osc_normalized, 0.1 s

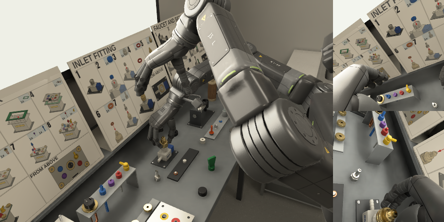R 556 -71 74, -1 0 -100, 77 64 0, 23, tips 15 28 124, 24 65 126, 6 67 126, -10 40 65, -21 39 58. L 500 67 350, 0 0 -100, -100 0 0, 96, tips 15 12 123, 21 -106 124, 4 -106 125, -13 -107 122, -28 -104 102. Base. Camera 340 647 638, 23 -83 -51, -97 -23 -6

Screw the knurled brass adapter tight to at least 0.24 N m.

[-0.003, -0.002, 0.000, 0.004, 0.005, -0.255, 0.84, -0.001, -0.012, 0.007, 0.000, 0.000, 0.000, 0.000, 0.000, 0.000, 0.000, 0.000, -0.010, 0.006, 0.000, -0.009, 0.000, 0.000, 0.000, 0.000, 0.000, 0.000, -1.00, 0.000, 0.000, 0.000, 0.000, 0.000, 0.000, 0.000, 0.000, 0.000, 0.000, 0.000, 0.000, 0.000, 0.000, 0.000, 0.000, 0.000, 0.000]
